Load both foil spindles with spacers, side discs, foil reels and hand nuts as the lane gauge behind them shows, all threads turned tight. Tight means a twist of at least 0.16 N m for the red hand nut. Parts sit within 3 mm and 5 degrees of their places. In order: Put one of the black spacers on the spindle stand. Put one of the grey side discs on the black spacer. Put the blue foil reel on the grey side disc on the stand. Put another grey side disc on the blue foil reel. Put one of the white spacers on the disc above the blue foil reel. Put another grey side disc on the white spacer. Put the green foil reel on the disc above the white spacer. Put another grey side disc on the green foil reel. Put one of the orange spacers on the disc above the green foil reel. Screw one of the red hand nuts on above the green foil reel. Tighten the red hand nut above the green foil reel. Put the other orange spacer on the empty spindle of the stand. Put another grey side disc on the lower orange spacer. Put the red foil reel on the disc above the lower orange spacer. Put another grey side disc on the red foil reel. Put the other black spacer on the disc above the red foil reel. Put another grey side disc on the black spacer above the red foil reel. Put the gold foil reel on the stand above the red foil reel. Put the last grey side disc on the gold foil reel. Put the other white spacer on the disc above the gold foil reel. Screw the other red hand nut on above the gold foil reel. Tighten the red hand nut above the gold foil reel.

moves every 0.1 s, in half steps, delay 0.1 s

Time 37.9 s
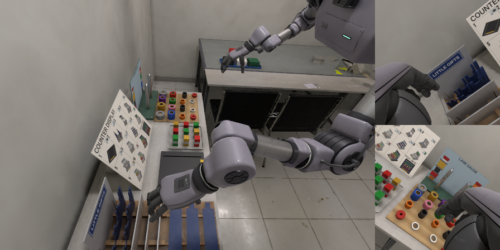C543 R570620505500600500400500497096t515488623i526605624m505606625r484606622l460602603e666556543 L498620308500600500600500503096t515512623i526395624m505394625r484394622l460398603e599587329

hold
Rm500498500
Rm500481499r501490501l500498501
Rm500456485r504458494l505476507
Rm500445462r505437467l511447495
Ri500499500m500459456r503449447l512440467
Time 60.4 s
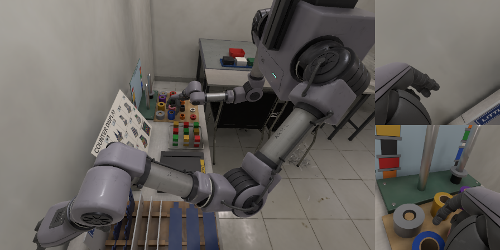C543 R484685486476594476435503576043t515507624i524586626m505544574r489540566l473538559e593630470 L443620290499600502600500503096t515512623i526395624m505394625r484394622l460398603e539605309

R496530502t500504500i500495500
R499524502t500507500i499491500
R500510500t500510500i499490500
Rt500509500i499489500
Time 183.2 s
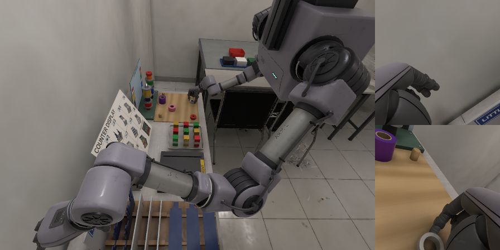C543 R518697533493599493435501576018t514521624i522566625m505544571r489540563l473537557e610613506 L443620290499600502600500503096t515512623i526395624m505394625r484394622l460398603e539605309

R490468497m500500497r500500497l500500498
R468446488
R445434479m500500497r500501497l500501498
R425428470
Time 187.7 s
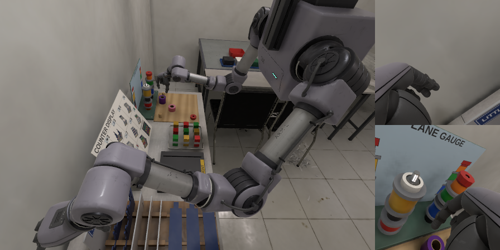C543 R470660504495600496430500572034t514511624i523579626m505543571r489540563l473538558e570629481 L443620290500600502600500503096t515512623i526395624m505394625r484394622l460398603e539605309

R596556466501496498500i500501500l500500501
R599556465501496498500t500501500m500500501
R596554466503496499500
R593554468504496498500
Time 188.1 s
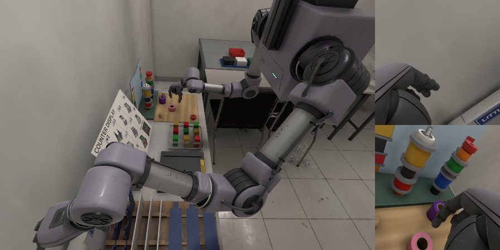C543 R491672497497600497428500570036t515511624i524581626m505544574r489541566l473538559e592630474 L444620290500600502600500503096t515512623i526395624m505394625r484394622l460398603e539605309

R596556466502496497500
R593556468501496498500
R583556472501496498500
R558550480
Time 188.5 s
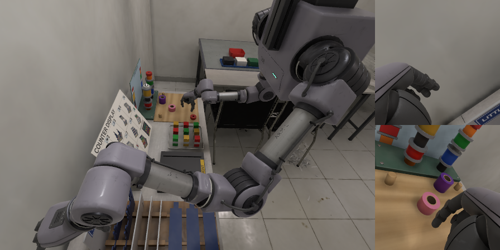C543 R511683490498600499426499568035t515511624i524581626m505544574r489541566l473538559e611626466 L444620290500600502600500503096t515512623i526395624m505394625r484394622l460398603e539605309

R533540487
R511520497
R503508499500500500500
hold
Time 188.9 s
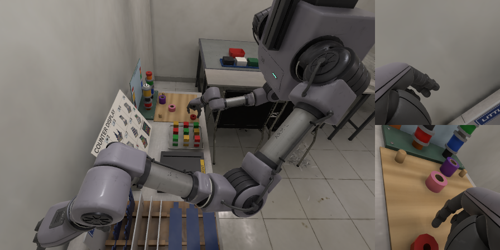C543 R519691487499600500426499567035t515511624i524581626m505544574r489541566l473538559e617624462 L443620290499600502600500503096t515512623i526395624m505394625r484394622l460398603e539605309

hold
R497514501t500501500i500498500
R496528502500498500500t500505500i500495500
R498524503t500508500i499492500
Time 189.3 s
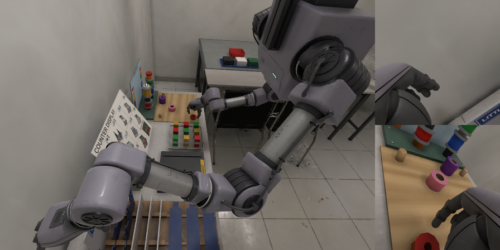C543 R519692487499600500426499567035t515511624i524581626m505543574r489541566l473538559e617624462 L443620290499600502600500503096t515512623i526395624m505394625r484394622l460398603e539605309

R499508502t500511500i499490500
R500500500t500510500i499489500
Rt500506500i500495500
Rt501502499i500495498
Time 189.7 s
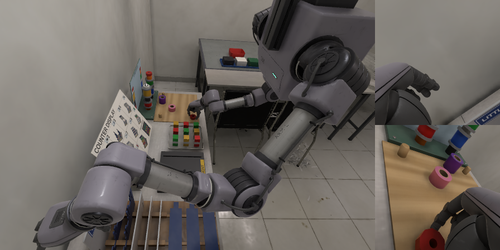C543 R519695488499600500425499566023t515520625i523572626m505544574r489541566l473538559e616624463 L444620290499600502600500503096t515512623i526395624m505394625r484394622l460398603e539605309

Rt501507498i499491497m500500497r500500498l500500498
Rt502511497i499487496r500500497
R500498500t501512498m500500497l500500497
R497486501t502513498i499488497m500500497r500500497
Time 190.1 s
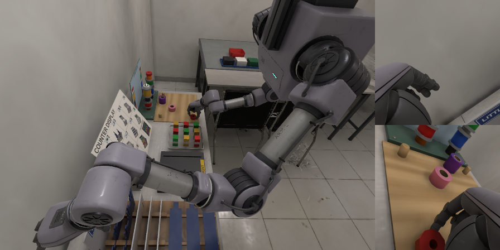C543 R519695488499600500425499566022t514519624i523570625m505544572r489541564l473538558e616624463 L443620290499600502600500503096t515512623i526395624m505394625r484394622l460398603e539605309

R490468501500498500500m500500497r500500497l500500498
R468448507500492500500m500500497l500500498
R445434512501484498500m500500497r500500497l500500498
R425428517501482498500
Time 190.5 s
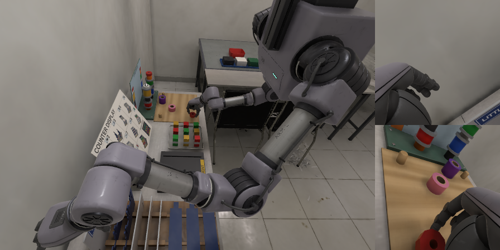C543 R517689488499600500424499564022t514520624i523570625m505544568r489541560l473538555e615624464 L444620290500600502600500503096t515512623i526395624m505394625r484394622l460398603e539605309

R418432517500482500500m500500497r500501497l500501498
R413432519500482500500
R411432518500480500500
R411432518500480500500t503513498m500501498r500501499l500501498
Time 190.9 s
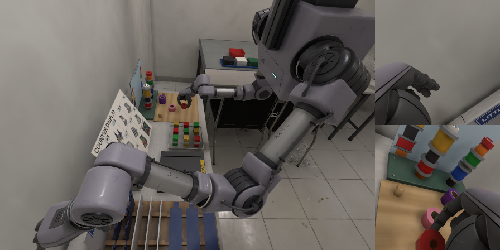C543 R500675492500600500416500554022t514520624i523570625m505544565r488541557l473538553e603628472 L444620290499600502600500503096t515512623i526395624m505394625r484394622l460398603e539605309

R416436518500480500500
R413434519500478500500
R413434519500480500500
R413436519500480500500
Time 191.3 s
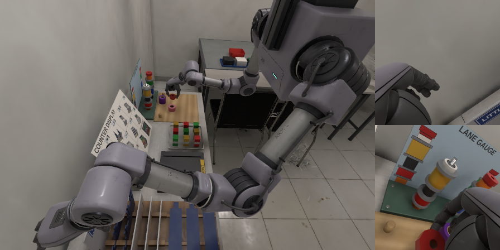C543 R482661495500600500408500540022t515520624i523570625m505545563r488542556l472539551e584629482 L444620290499600502600500503096t515512623i526395624m505394625r484394622l460398603e539605309

R411434518500480500500
R411440518500480500500
R408444518501480503500
R405456521501478503500
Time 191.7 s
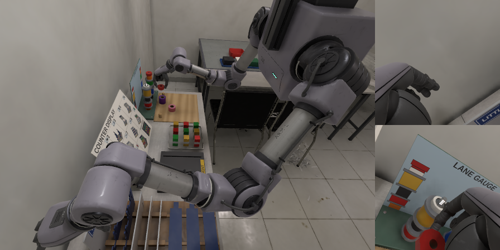C543 R463648499500600500404500527022t515520624i523570625m505545563r488542556l472539551e564625488 L444620290499600502600500503096t515512623i526395624m505394625r484394622l460398603e539605309

R408472518500478500500
R429488514500482500500
R453500510499488502500
R479506504499494502500
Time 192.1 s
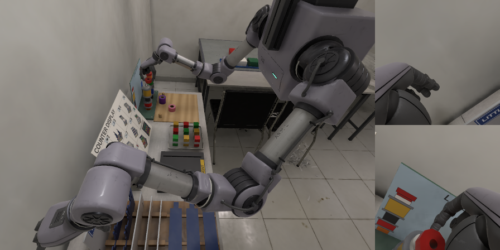C543 R445641503500600500401500512022t515520624i523570625m505545563r488542556l472539551e546619490 L443620290499600502600501503096t515512623i526395624m505394625r484394622l460398603e539605309

hold
R500500500502500501500
hold
hold
